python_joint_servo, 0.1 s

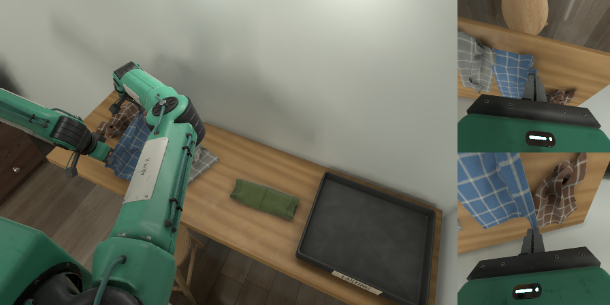R joints 83 -10 -113 43 -88 52 62, 745 149 122, 28 18 -94, 5 98 20, 2. L joints 87 39 -120 116 52 -58 -94, 523 160 97, 30 -5 -95, 11 99 -2, 2. Torso joints 799. Base. Camera 85 -393 927, 57 18 -80, 31 -95 0
right.servo_j([1.445, -0.183, -1.968, 0.756, -1.533, 0.906, 1.087])
right.gripper.move(0.002)
left.servo_j([1.522, 0.683, -2.102, 2.025, 0.913, -1.019, -1.644])
left.gripper.move(0.002)
torso.move(0.799)
base.move(0.000, 0.000, 0.000)

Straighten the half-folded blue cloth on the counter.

right.servo_j([1.430, -0.145, -1.963, 0.795, -1.539, 0.856, 1.094])
right.gripper.move(0.006)
left.servo_j([1.512, 0.673, -2.102, 2.015, 0.904, -1.018, -1.638])
left.gripper.move(0.000)
